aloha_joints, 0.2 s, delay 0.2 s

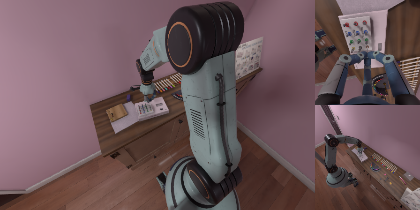R joints 3 19 105 1 48 45, 464 -22 116, 1 0 -100, 66 -75 0, 1, tips 0 -8 146, 7 4 146, -8 4 146. Torso joints 290. Base. Head -31 52. Camera 36 171 645, 53 -32 -78, -52 -85 0
[0.047, 0.336, 1.836, 0.009, 0.844, 0.793, 0.00, 0.000, -0.008, 0.146, 0.007, 0.004, 0.146, -0.008, 0.004, 0.146, 0.290, 0.000, 0.000, 0.000, -0.548, 0.899]

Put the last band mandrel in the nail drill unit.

[0.045, 0.345, 1.846, 0.008, 0.826, 0.794, 0.00, 0.000, -0.002, 0.142, -0.002, -0.001, 0.140, 0.001, -0.001, 0.140, 0.290, 0.000, 0.000, 0.000, -0.548, 0.900]
